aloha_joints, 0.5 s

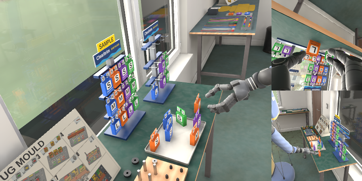R joints 47 69 -116 105 37 -10 -39, 620 -398 65, 78 39 -49, -53 83 -19, 68, tips 0 -46 177, 15 45 178, -15 44 178. Torso joints 915. Base. Camera 325 494 692, 57 -65 -50, -80 -59 -13
[0.823, 1.213, -2.022, 1.837, 0.640, -0.172, -0.680, 0.44, 0.000, -0.046, 0.177, 0.015, 0.045, 0.178, -0.015, 0.044, 0.178, 0.915, 0.000, 0.000, 0.000]

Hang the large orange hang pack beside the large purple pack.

[0.555, 0.988, -1.927, 1.624, 1.181, -0.244, -0.515, 0.45, 0.000, -0.046, 0.177, 0.015, 0.045, 0.178, -0.015, 0.045, 0.178, 0.917, 0.000, 0.000, 0.000]
